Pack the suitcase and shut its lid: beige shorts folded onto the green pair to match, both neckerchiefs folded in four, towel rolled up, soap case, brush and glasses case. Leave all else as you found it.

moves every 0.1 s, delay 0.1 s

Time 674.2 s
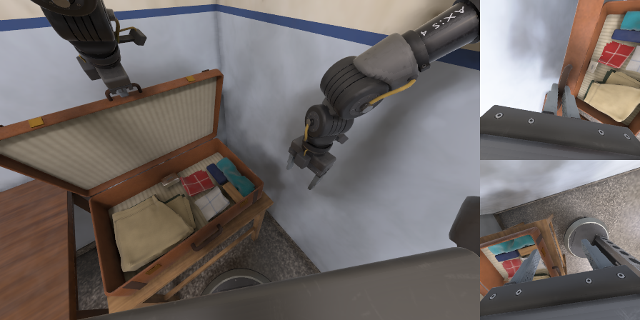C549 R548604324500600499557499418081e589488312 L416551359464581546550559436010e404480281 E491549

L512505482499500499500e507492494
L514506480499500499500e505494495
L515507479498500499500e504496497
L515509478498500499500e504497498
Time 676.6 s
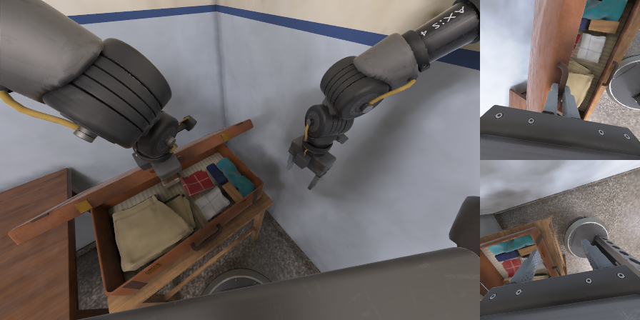C549 R547604324500600499557500418081e589488313 L448583318472589536556546431010e422481289 E491549

L498500499
hold
L500502498
L502506495499501500500
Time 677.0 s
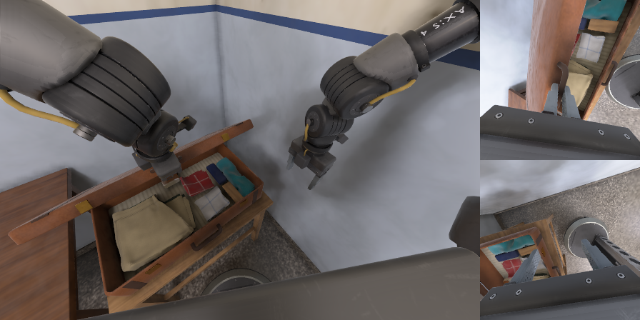C549 R547604324500600499557500418081e589488313 L448583318473589535556545430010e421481289 E491549

L504510493498501499500
L505514491e509506508
L506517490497500499500e511508509
L506520490497500499500e513511511
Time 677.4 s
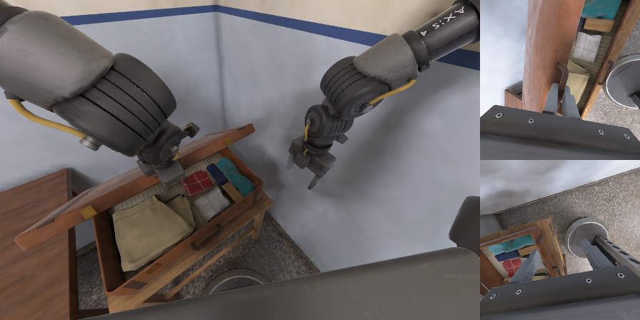C549 R548604324500600499557500418081e589489313 L450588315474590535556543430010e424483291 E491549

L506522490497501499500
L505523491497501499500
L505524492496501499500
L504525492496500499500
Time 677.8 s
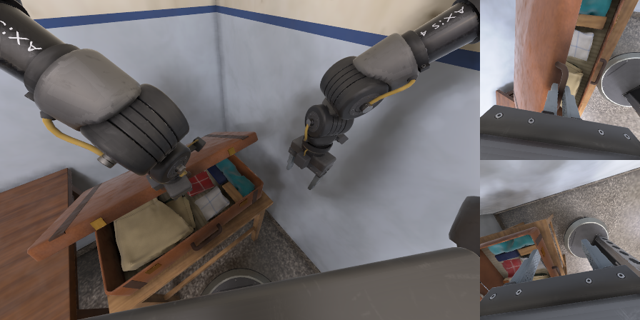C549 R547604324500600500557500418081e589488313 L454596311476592532557540428010e428487296 E491549

L504526493496500499500
L503524494497501499500
L502522495497501499500
L501521496497501499500
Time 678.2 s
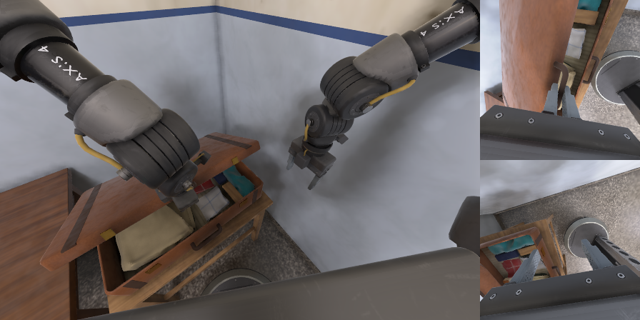C549 R547604324500600500557500418081e589488313 L457604307479594528558535427010e432494302 E491549

L501519497
L500517498498501500500
L499513499498501500500
hold
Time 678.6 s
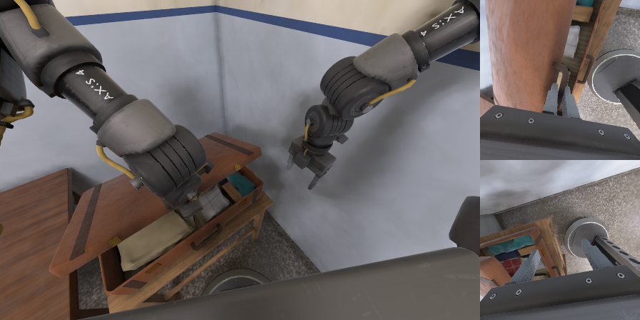C549 R547604324500600500557500417081e589488313 L459611304481595526559532426010e436500306 E491549

hold
hold
L499505499499501500500
L502509495498501500500
L504514493497501499500e509512505
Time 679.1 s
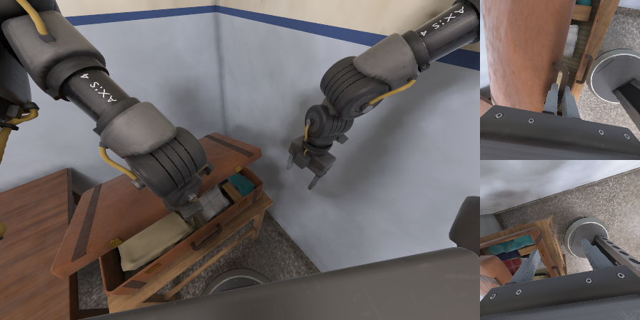C549 R547604324500600499557500418081e589488313 L459612304482595525559531426010e436501306 E491549

L505517492497501499500e509515507
L505520492497501499500e508519509
L505522492496501499500
L505524492496501499500
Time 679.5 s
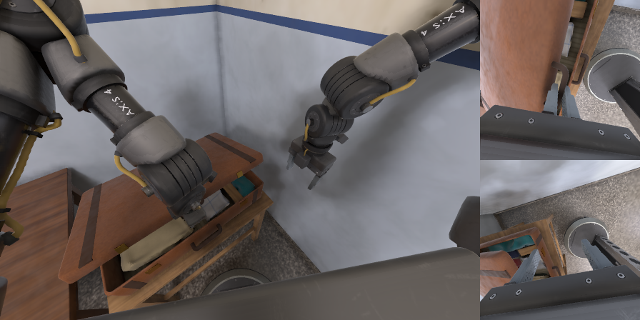C549 R548604324500600499557500418081e589488313 L462618301484596523560528425010e439507309 E491549

L504525493497501499500
L504525493497501499500
L503525494497501499500
L503525495497501499500
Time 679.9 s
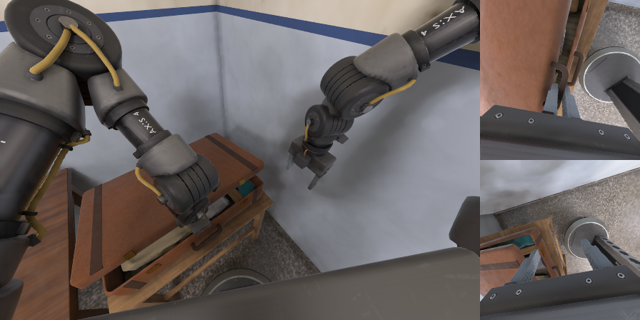C549 R548604324500600499557500418081e589488313 L464628298486597519561524424010e442517313 E491549

L502524496497501499500
L501522496e495530508
L501520497498501500500e493532507
L500518498498501500500
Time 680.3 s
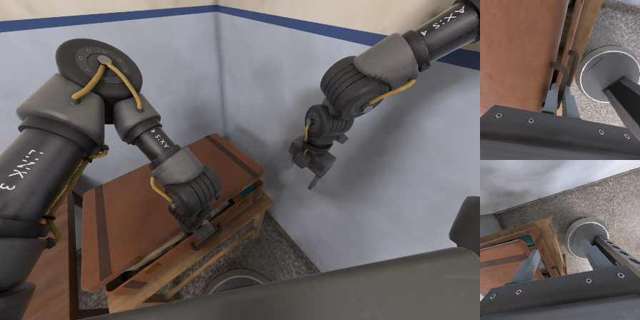C549 R547604324500600499557500418081e589488313 L465638296488598517562521424010e442529317 E491549

L500515499
L499509499
hold
hold
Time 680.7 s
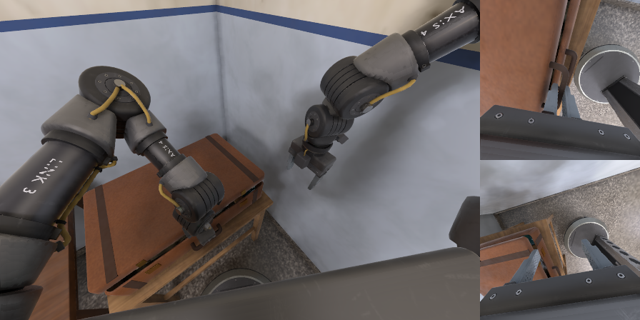C549 R548604324500600499557500418081e589488313 L466644296489598516562519424010e441537318 E491549

hold
L499503499498501500500
L500505498498501499500
L500507498
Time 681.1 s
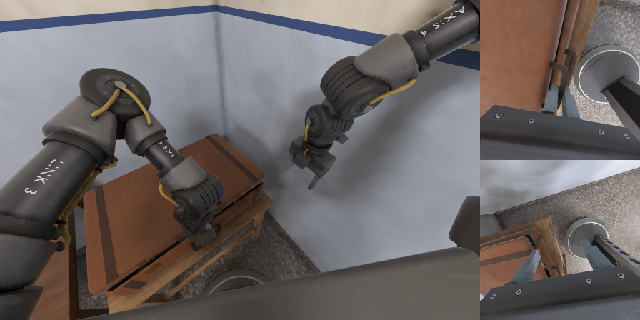C549 R547604324500600499557500418081e589488313 L466645295489598515562518423010e440538318 E491549

L500508498
L500508498499501501500
L500507498
L500505498
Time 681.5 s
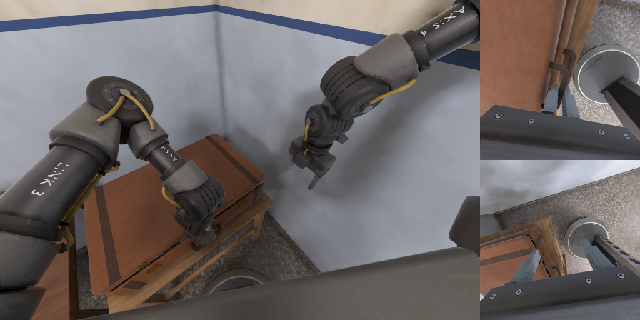C549 R548604324500600499557500418081e589488313 L466648295490598514562518423010e440541318 E491549

L500504499
L500502499
hold
hold
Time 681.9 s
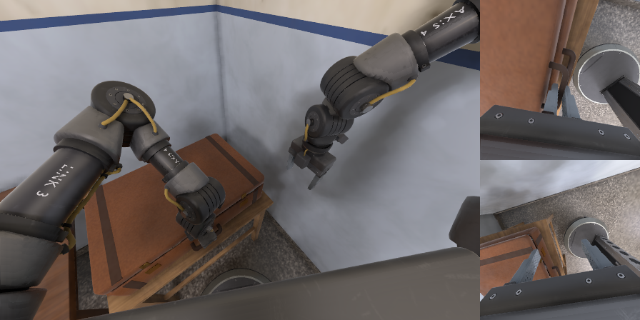C549 R548604324500600499557500418081e589488313 L466650295490598514562518423010e440543319 E491549

L500501499
L500503499e494512501
L500504499
L500504499499501500500e492513501
L500503499
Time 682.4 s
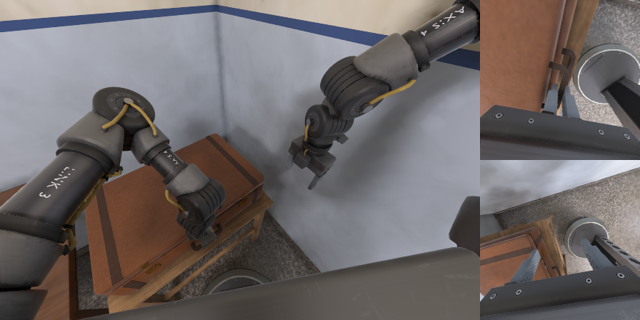C549 R548604324500600499557500418081e589488313 L466651295489598514562517423010e438547319 E491549

L499502499
L499501499
hold
hold
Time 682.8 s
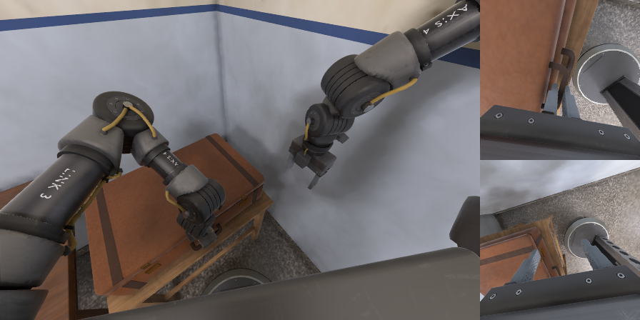C549 R547603324500600499557500418081e589488312 L466652295490599514562517423010e437549319 E491549

hold
L499500499
L499502499
L499503499
L499503499
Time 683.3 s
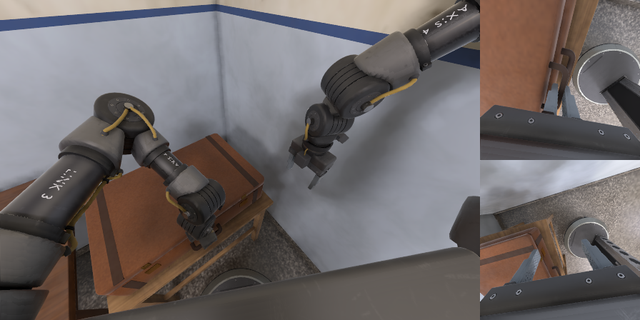C549 R548603324500600499557500417081e589488312 L466652295490599514562517423010e437549319 E491549

hold
hold
L499500499
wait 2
L499501499
L499502499
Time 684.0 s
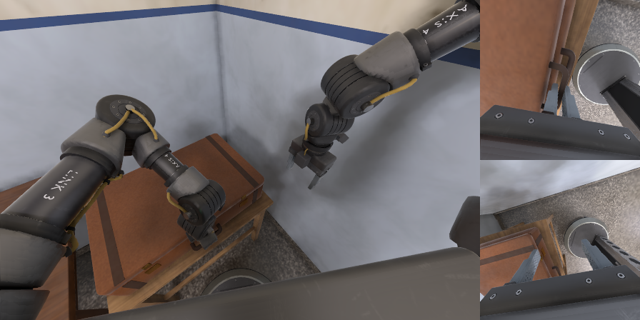C549 R548603324500600499557500418081e589488312 L467653295490599514562517423010e437550319 E491549

L499503499
L499503499
hold
hold
hold
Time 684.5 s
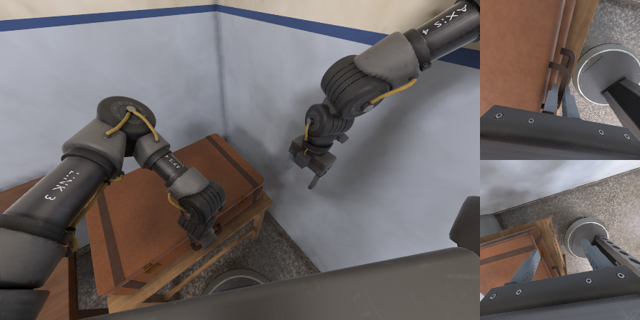C549 R547604324500600499557500418081e589488313 L466654295490598514562517423010e437551319 E491549

hold
L499503499499501501504
hold
L499503500499501500510
L500500500
L501497500
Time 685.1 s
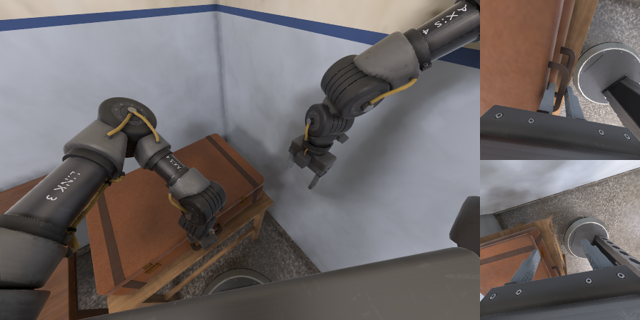C549 R548603324500600499557500418081e589488312 L466655295489599513561517423020e437552319 E491549

L501492498
L502486498500500500504
L502479497
L502473497500500500512
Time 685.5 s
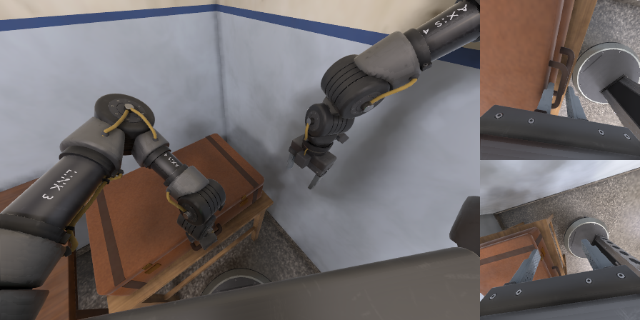C549 R548603324500600499557500418081e589488312 L467652294490599513561517423024e437549319 E491549

L500469499499500499500
L498468500497500498512
L496468502496500498500
L494469503496501498511
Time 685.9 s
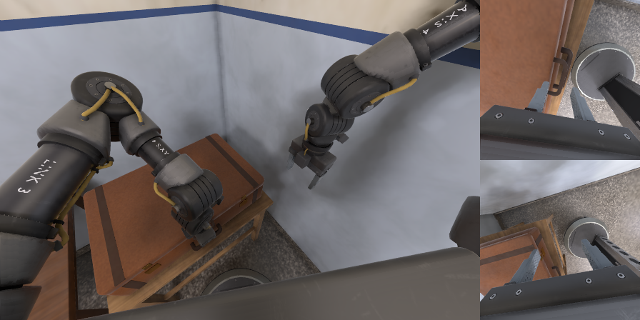C549 R547603324500600499557500418081e589488313 L467640294491599512561515422048e435538318 E491549

L493470503497503498500e473468494
L493471503497505498512e473470492
L491471505497507498500e471472489
L489472506497508498511
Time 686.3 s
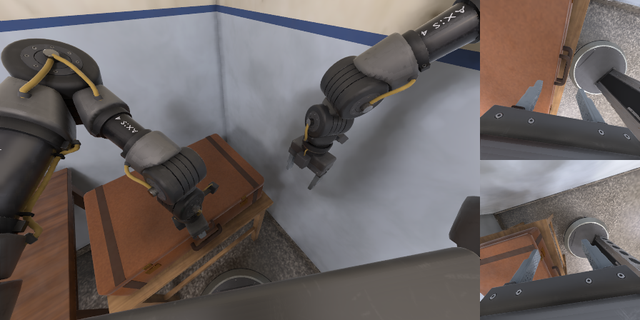C549 R548604324500600499557500418081e589488313 L464628295494600507559509419071e425526315 E491549

L487473507497509498500
L486474508497509498512
L484474509497508498500
L483475509497508499506
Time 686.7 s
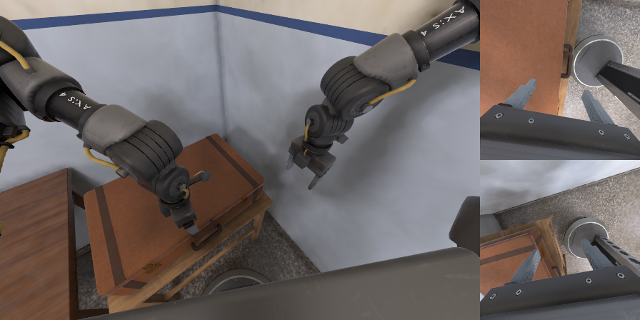C549 R548604324500600499557500418081e589488313 L460617297498600504549504413094e411516310 E491549

L485479508497507499500
L489485506498505499500
L494492503
L498497501500501500500
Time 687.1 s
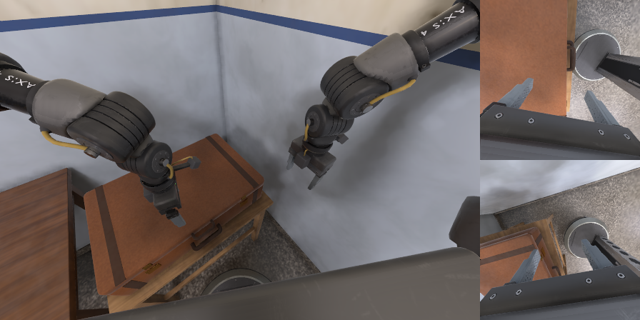C549 R548604324500600499557500418081e589488313 L454608301500600500540500408100e399511303 E491549

hold
hold
hold
hold
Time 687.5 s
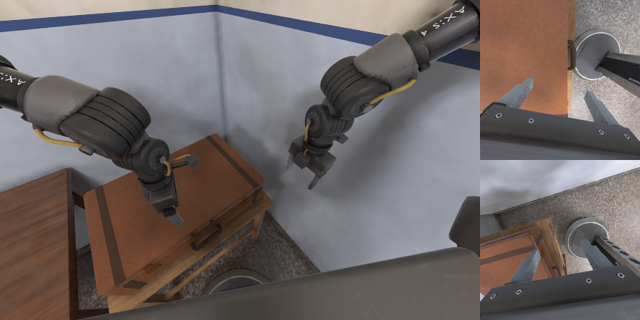C549 R548604324500600499557500417081e589488313 L453607301500600500539500408100e398510302 E491549

hold
hold
hold
hold
